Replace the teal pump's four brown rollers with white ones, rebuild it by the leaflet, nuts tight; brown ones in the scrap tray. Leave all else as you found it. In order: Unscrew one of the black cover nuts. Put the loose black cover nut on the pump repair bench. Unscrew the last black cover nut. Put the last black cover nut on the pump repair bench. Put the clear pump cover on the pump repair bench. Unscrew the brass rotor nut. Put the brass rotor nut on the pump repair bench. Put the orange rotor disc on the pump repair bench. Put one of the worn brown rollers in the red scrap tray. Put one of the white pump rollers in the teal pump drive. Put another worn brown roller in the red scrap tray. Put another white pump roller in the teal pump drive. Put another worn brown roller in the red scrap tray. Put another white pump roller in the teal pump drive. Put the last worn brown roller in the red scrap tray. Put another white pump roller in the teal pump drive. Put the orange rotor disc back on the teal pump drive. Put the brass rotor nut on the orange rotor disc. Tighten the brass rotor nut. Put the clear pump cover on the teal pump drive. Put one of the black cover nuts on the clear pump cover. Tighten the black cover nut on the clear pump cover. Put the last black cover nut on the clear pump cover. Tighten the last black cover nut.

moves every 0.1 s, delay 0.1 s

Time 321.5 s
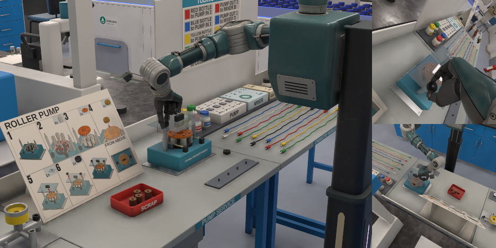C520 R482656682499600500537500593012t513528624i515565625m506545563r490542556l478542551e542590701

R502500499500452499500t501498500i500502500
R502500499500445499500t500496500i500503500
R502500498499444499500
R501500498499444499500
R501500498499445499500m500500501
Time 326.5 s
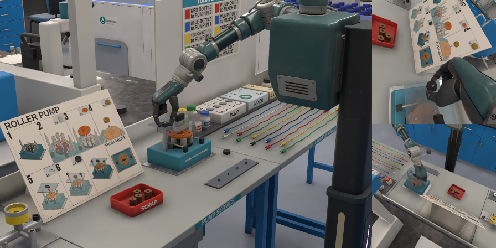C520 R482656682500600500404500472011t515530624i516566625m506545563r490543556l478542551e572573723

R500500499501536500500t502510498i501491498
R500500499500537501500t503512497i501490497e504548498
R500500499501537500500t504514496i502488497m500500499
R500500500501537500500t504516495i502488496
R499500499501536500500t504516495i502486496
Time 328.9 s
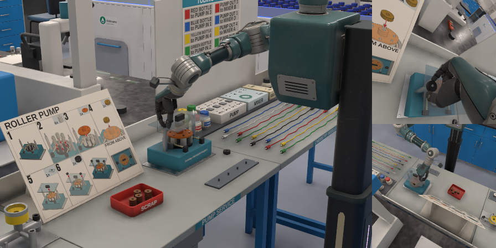C520 R482656682499600500444500583015t514527624i516569625m506545562r490543556l478542551e560593714

Ri500499500
Rt500498500
R500493498
R500484498500500499500
R503478500500498499500t501498500i500501500m500499503r500499502l500499501
R508479503500494499500i500502500m500499506r500499504l500499503
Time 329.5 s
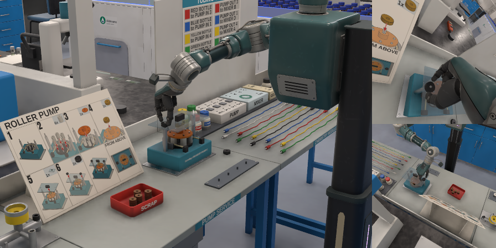C520 R482653682500600500444500583018t514524624i515568625m506545562r490543556l478542551e560592714

R516483508500486500500r500497505l500499503
R525488512500478500500i499502500m500500506r500499506l501498506
R534494517500470500500m500500506r500500504l500500503
R540498520500465500500i500501500m500500502r500501503l500500503
R544502522499461499500m500500502r500500502l500500502
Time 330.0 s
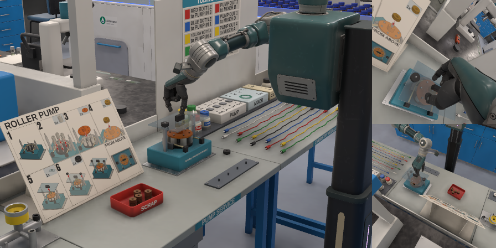C520 R493646688500600500419500559020t515522624i515571625m507544572r490541563l478540557e576587723

R545504522499460499500m500500502r500500502e578483511
R542506521499462500500
R538507519499465500500r500500501l501500501
R535509518499468500500e545489496
R532511517499470500500e535489496
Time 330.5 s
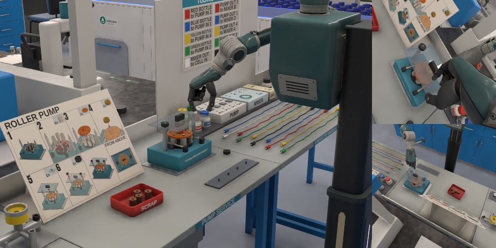C520 R516650700501600501400501493020t515522624i515571625m507544574r490541566l479539559e615579728

R530513517499472500500
R530517516499473500500
R531525516499472500500
R531534514500472500500
R524544511500478500500
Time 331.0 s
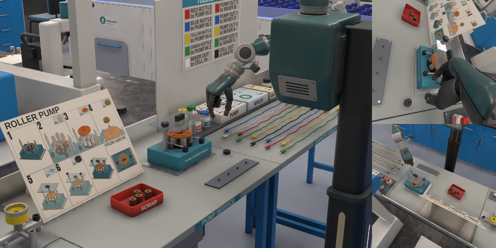C520 R529659709500600500412500452020t515522624i515571625m507544574r490541566l479539559e624579726

R516550506500485500500
R508550502
R503544500501497500500e485517501
R501533499e486512501
R501522498
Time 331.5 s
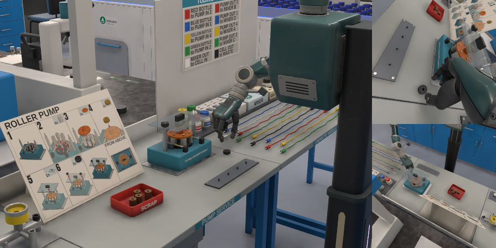C520 R535682712500600500422500437020t515522624i515571625m507544574r490541566l479539559e620588726

R500511498
hold
R500499499
hold
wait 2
R500505499
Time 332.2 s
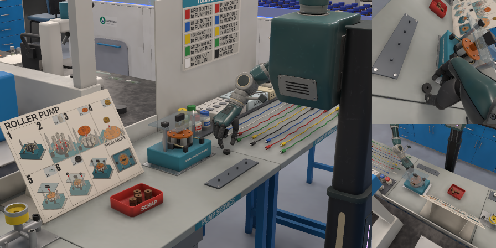C520 R535686712500600500422500437020t515522624i515571625m507544574r490541566l479539559e618590726

R500511499
R501515498
R500513498
R500508498
hold
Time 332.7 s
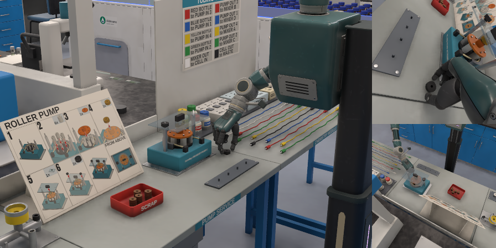C520 R535692712500600500422500437020t515522624i515571625m507544574r490541566l479539559e616593726

R501499499500500500500
Rt500502500i500499500
Rt500504500i500493500
Ri500496500
Rt500503500i500496500
Rt500503500i500496500
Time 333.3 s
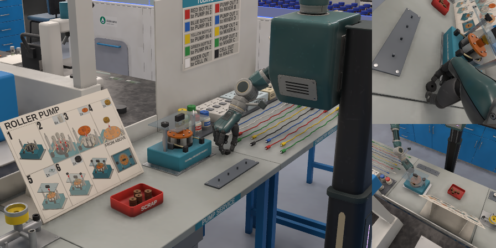C520 R535692712500600500422500437014t515526624i515567625m507544574r490541566l479539559e616593726

hold
Rt500503500
Ri500497499
Rt501508498i501492497m500500498r500500498l500500498
Rt501513497i502487496m500500497r500500497
Rt501513496m500500497l501500497
